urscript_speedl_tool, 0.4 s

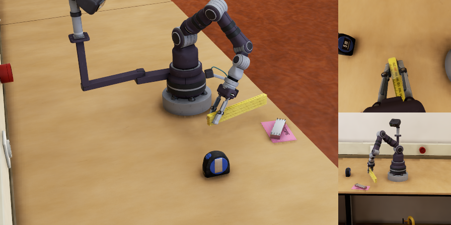R 96 864 1514, -47 83 -30, -55 -1 84, 16. Camera 929, -2 49 87, 100 5 0

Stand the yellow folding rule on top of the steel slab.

speedl(in_tool([-0.072, -0.187, -0.049, 0.39, -0.01, -0.56]), a=5)
rq_move(253)
